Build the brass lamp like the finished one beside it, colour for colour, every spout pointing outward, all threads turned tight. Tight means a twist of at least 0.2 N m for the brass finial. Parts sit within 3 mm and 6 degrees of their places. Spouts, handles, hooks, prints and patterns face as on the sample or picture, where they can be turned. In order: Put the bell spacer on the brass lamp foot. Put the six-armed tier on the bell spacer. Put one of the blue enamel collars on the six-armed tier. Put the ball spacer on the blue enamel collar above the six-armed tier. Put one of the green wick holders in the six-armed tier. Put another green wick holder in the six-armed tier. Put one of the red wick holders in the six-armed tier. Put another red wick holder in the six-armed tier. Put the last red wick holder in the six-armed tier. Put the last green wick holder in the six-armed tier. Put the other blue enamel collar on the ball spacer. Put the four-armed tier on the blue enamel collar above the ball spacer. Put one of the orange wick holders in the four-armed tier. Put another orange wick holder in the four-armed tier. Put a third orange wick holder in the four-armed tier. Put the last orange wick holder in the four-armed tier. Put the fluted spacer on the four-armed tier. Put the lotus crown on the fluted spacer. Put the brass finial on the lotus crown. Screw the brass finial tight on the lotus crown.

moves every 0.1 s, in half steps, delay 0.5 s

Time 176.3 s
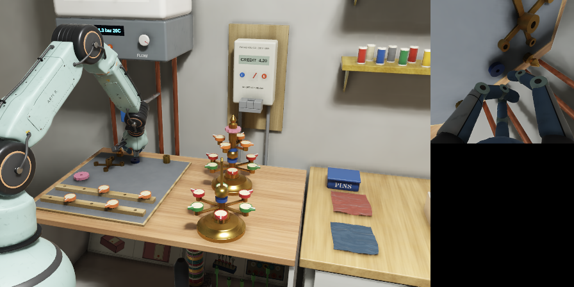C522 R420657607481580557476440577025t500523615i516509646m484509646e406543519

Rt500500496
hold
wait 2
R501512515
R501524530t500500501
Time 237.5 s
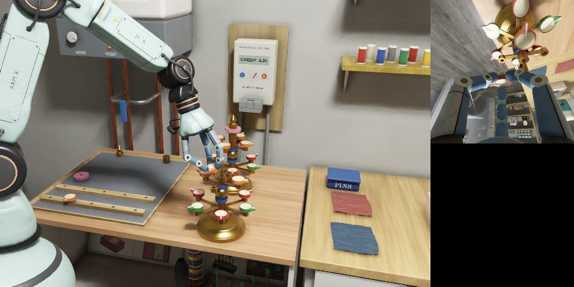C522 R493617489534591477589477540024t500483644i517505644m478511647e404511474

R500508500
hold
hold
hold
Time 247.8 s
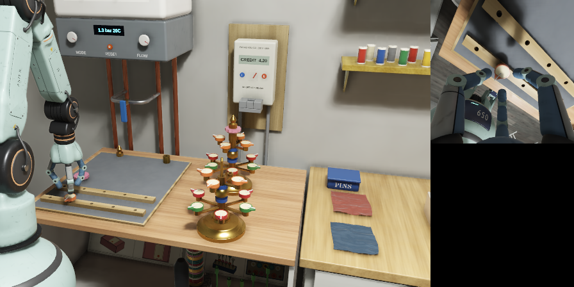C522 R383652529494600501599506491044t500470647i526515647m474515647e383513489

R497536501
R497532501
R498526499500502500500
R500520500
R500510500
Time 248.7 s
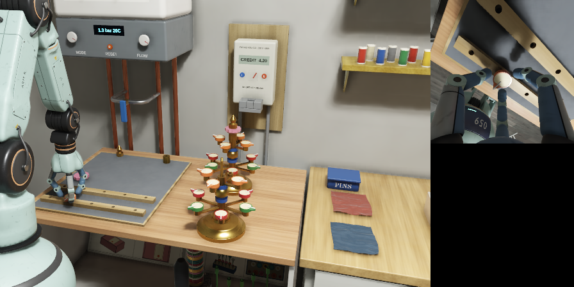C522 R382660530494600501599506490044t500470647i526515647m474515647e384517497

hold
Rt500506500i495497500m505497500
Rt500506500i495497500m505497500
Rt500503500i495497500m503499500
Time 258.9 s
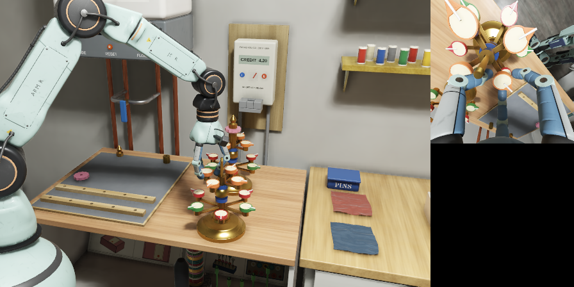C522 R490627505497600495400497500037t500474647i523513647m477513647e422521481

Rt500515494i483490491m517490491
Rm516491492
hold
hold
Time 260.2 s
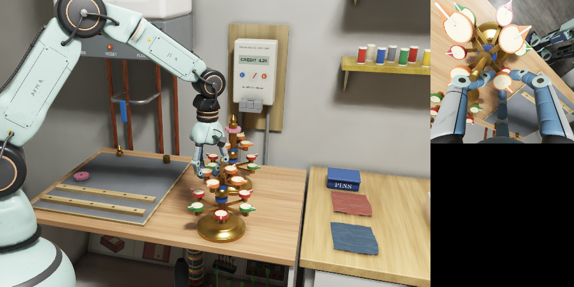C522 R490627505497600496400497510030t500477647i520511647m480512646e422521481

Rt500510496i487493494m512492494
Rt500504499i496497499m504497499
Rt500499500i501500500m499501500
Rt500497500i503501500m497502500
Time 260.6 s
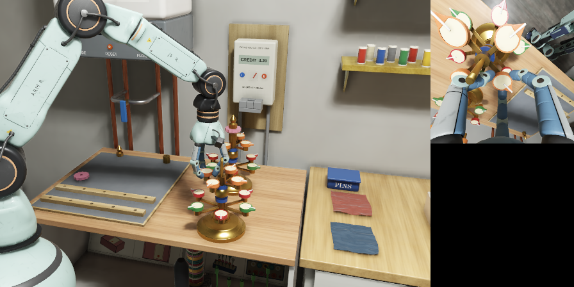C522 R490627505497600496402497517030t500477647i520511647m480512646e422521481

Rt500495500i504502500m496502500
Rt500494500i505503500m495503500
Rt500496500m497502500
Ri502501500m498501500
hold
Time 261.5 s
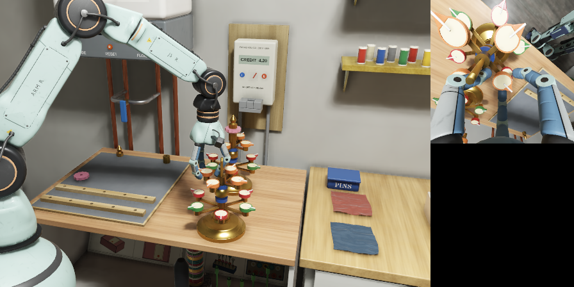C522 R490627505497600496402497517044t500470647i526515647m475515647e422521481

R494414511
R482472540502500501500
R466546571
R458578589501502503500
R456576595503502503500
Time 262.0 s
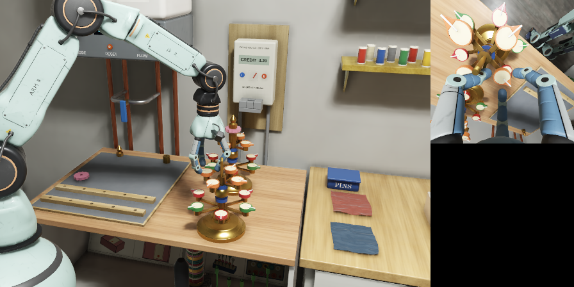C522 R490621505497600496401498517044t500470647i526515647m474515647e420519479

R455572597506502502500
R452570598506502500500
R452568598506502502500
R454568599508502503500
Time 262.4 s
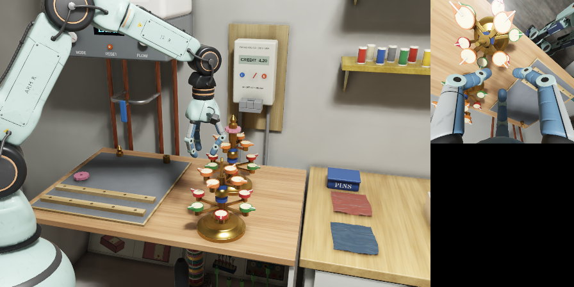C522 R486616513497600497401497517044t500470647i526515647m474515647e416518481

R455568597508502503500
R454568601508504503500
R456562601508504503500
R457556608
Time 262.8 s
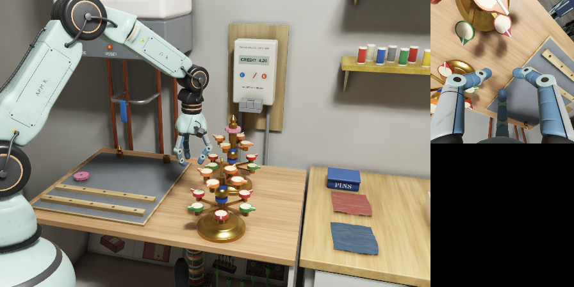C522 R476631534495600499402496519044t500470647i526515647m474515647e418524491

R461540611506502500500
R463530618506502502500
R469514618506502502500
R472504615506502502500
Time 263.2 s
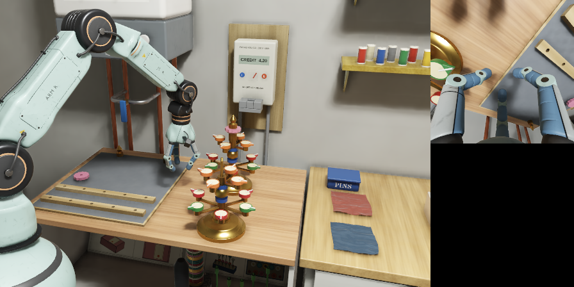C522 R466646555493600503402493520044t500470647i526515647m474515647e420534503

R476496602
R482494585504500499500
R489494566
R492496550
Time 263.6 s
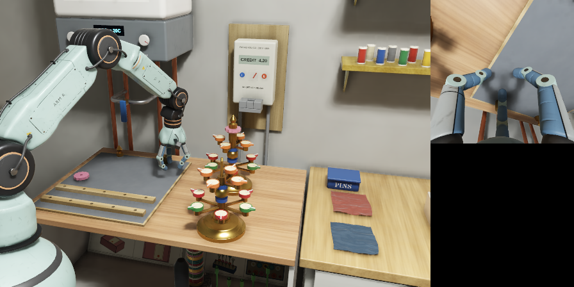C522 R457656579492600506403491522044t500470647i526515647m474515647e419547516

R495498528
R499498510502500501500
hold
hold
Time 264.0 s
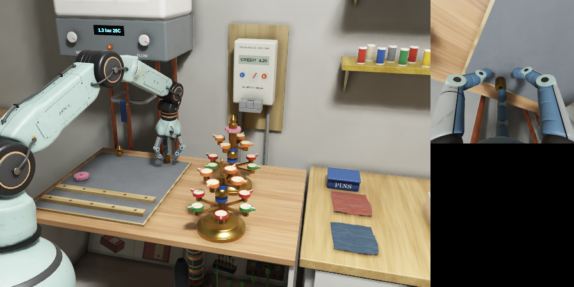C522 R452656601492599508403490522044t500470647i526515647m474515647e417562526

hold
hold
hold
R499520502
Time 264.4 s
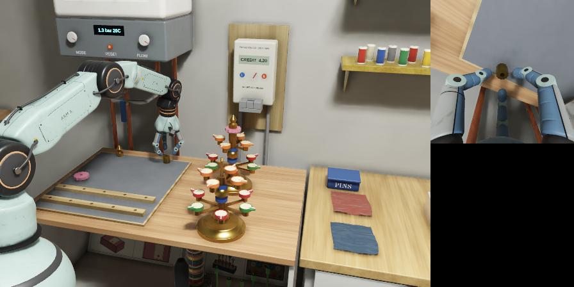C522 R450655608492599509403490522044t500470647i526515647m474515647e416568529

R497538503
R497538503
R499528504
R499514502
hold
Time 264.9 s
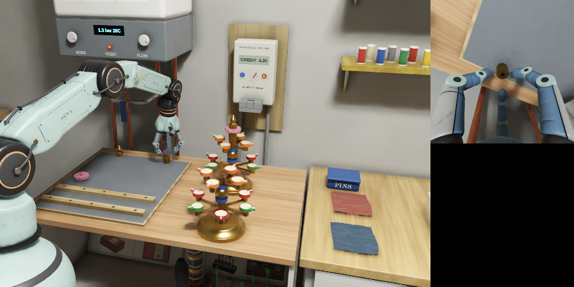C522 R450655608492599509403490522044t500470647i526515647m474515647e416568529

hold
Rt500506500i495497500m504497500
hold
Rt500506500i494497500m504497500
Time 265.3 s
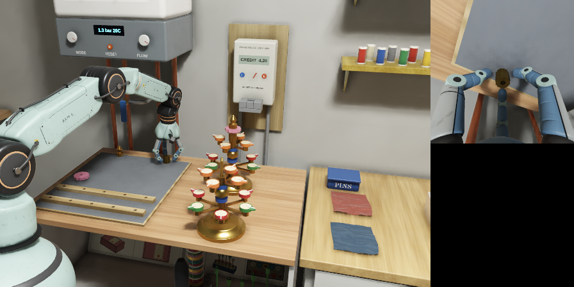C522 R450662609492599509403490522044t500470647i526515647m474515647e417573530

Rt500506500i494497500m505498500
Rt500506500i494497500m505498500
Rt500506500i494497500m505498500
Rt500506500i494497500m505497500
Rt500501500i499499499m504497500
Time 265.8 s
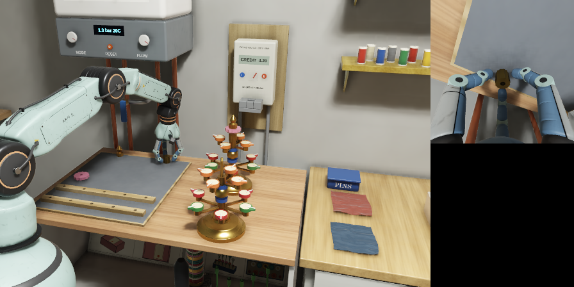C522 R450662609492599509403490522037t500474647i523513647m477513647e417573530

R500502500t500502499i497497498m501499499
Rt500508496i490493494m508495495
Rt500514494i483490491m514492492
Rt500515493i481489490m516491491
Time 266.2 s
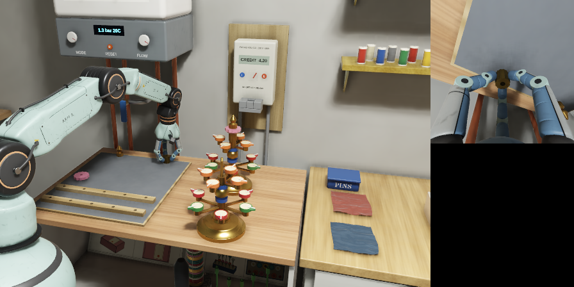C522 R450662609492599509403490522024t500481647i517510647m482511647e417573530

Rt500512494i485491492m513493493
Rt500511495
Ri486490492
hold
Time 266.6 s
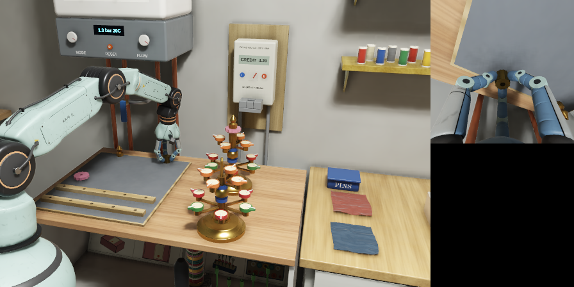C522 R450663609492599509403490522021t500482647i516510647m483510647e417573530

hold
R504482493500502500500
R511468480500504500500
R525476449500510500500t500512494i485490492m514492493
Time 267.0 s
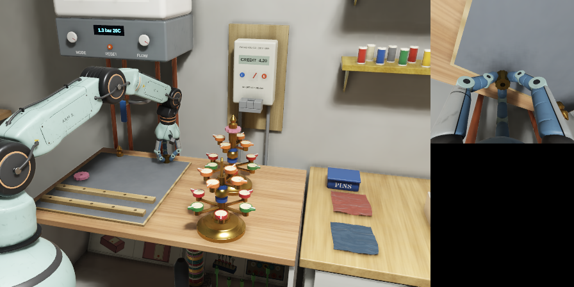C522 R450663609492599509403490522020t500483647i515510647m484509646e417573530

R539494420500514500500
R548492400498518499500t500511495m513493494
R551478391497520501500t500513494i484489491m515492492
R549458390497524501500t500514493i482488489m517491491
R546442395498528499500t500516492i480487488m518490490
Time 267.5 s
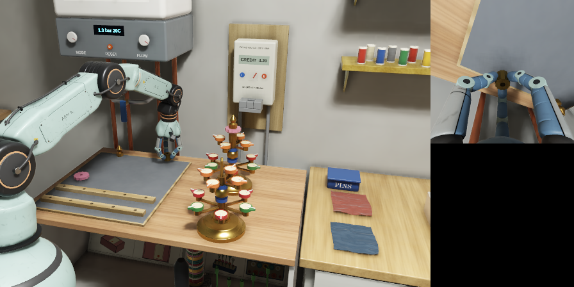C522 R452659606492599510404490524020t500483647i515509647m484509646e417569529

R543432398498530499500
R541428402498532499500
R542426405498536499500
R543424403498538499500
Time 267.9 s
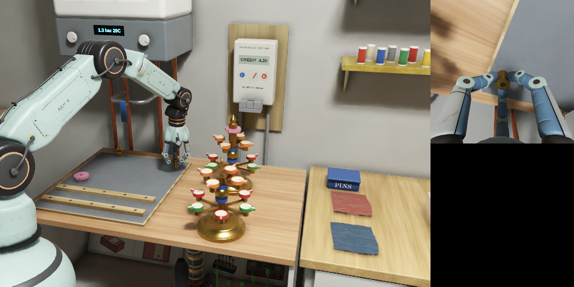C522 R462656584493599510408490538020t500483647i515509647m484510646e421553519

R544424401498538499500
R543426403497536501500
R543426403497536501500
R542428405498534499500
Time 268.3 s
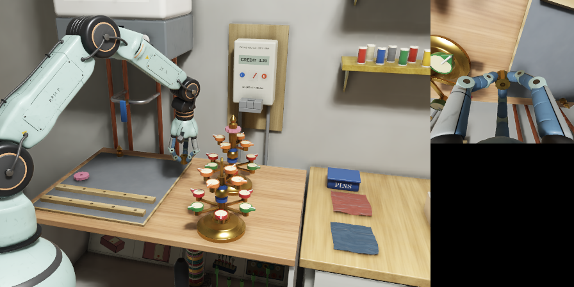C522 R471641562496599511419490558019t500483646i515509647m484509646e421536505

R543426403498532499500
R543426403500528500500
R544430405500524500500
R544436407500522500500
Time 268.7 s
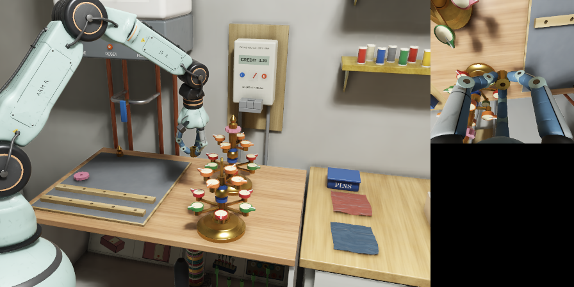C522 R481625541499599512439490578019t500483646i515509647m484509646e418524491

R541448417500518500500
R535460427498514499500
R529476444498510499500
R525488458500506500500
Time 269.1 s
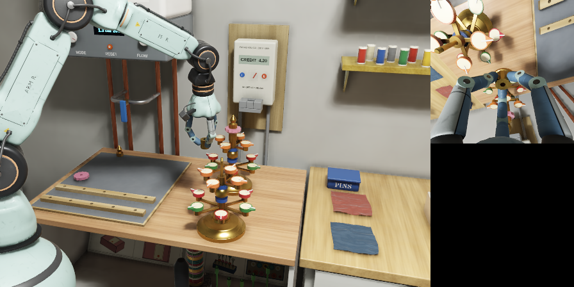C522 R490609520502599512458490590019t500483646i515509647m484509646e415517480

R514496477
hold
R500500500498500499500
hold
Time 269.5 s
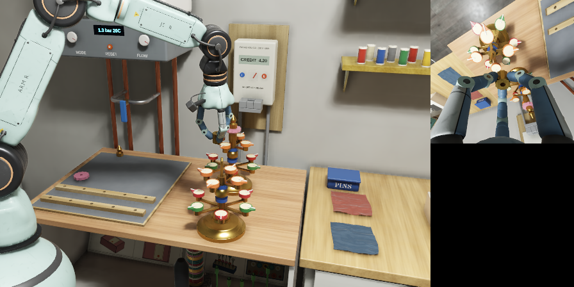C522 R498599503504599512469490595019t500483646i515509647m484509646e415515473

hold
hold
hold
hold
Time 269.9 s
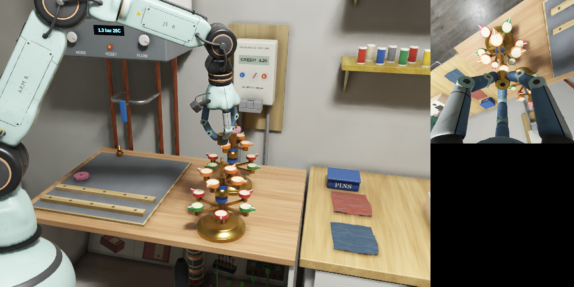C522 R501598499504599512471489595019t500483646i515509647m484509646e416515472

R500522500497500503500
R500544500494498506500
R502548501494498506500
R500538500
R498526499t500511495i486490492m512493494
R498514499
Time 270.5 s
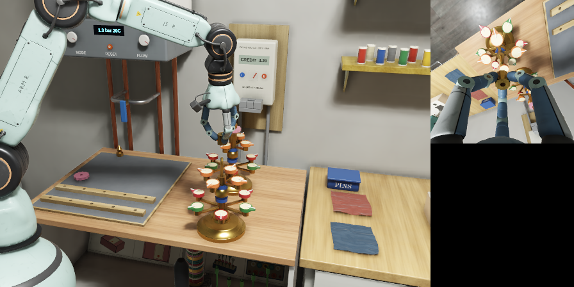C522 R501599499504599511471490595019t500483646i515509647m484509646e416515472

R500506500
R500502500
hold
hold
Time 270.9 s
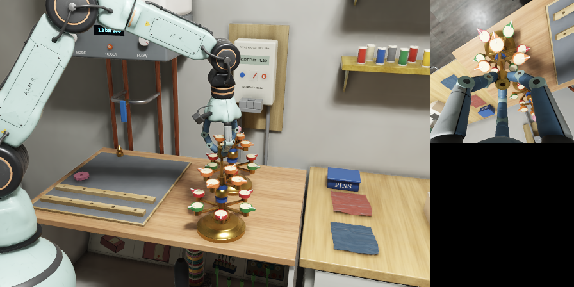C522 R500608499500600508470492595019t500483646i515509647m484509646e421518473

R500518500
R500536500
R502546501
R500546500
R500540500
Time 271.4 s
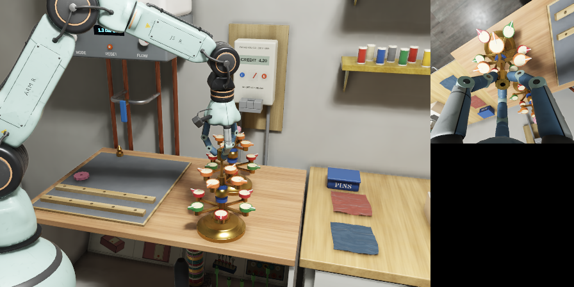C522 R500609499500600508470492595020t500483647i515509647m484509646e421518474

R500528500
R500516500
hold
hold
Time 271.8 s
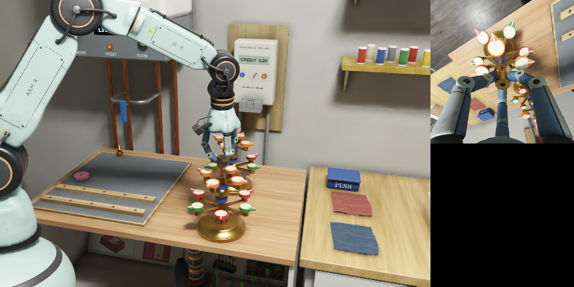C522 R501616499500600508471492595020t500483647i515509647m484509646e423519474

Rt500509496i488493494m510494495
Rt500503499i496497499m503498499
Rt500499500i501500500m499501500
Rt500497500i503501500m497502500
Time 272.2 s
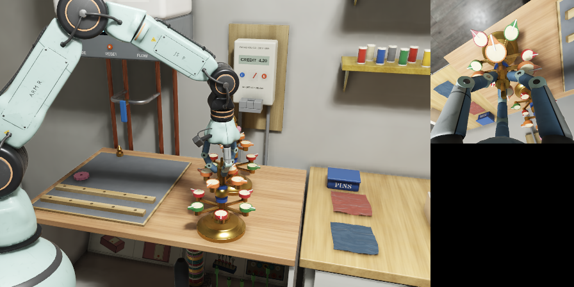C522 R501622499500600508471492595020t500483647i515509647m484509646e425521475

Rt500495500i504502500m496502500
Rt500493499i506503499m494503500
Rt500495499i504502499m497501500
Rt500498500
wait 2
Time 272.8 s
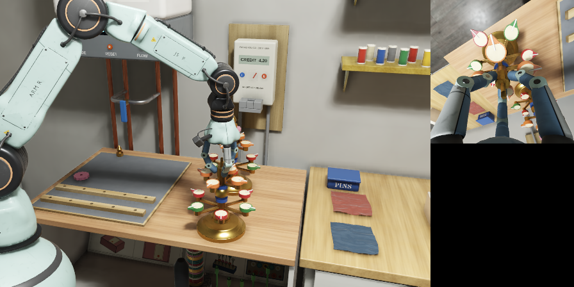C522 R501622499500600508471492595024t500481647i517510647m483510646e425521475

R500472500t500487500i511506500m489506500
R500440500t500478500i519511500m481511500
R495412503498500499500
R484398509
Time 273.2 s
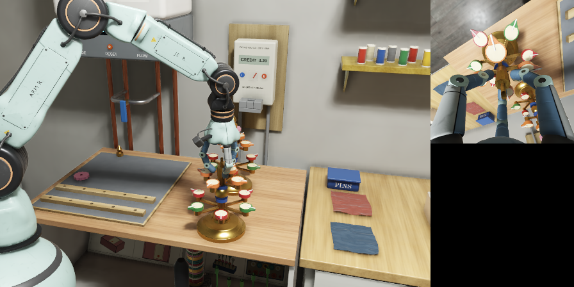C522 R501622499500600508471492595034t500475646i522512646m478512646e425521475

R452416530m495503500
R420448549500498500500
R402494560
R396530564497498501500
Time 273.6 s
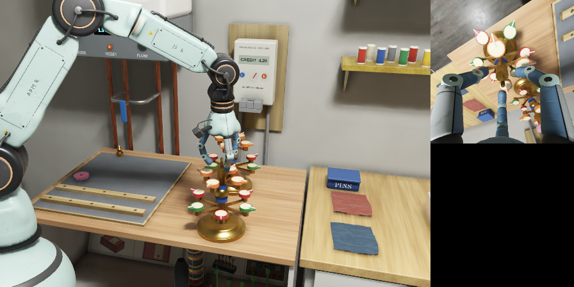C522 R500614499500600508470493595062t500460647i533519647m467519647e423519474

R397548562
R396552564499496502500
R396552564499496502500
R397552562499496502500
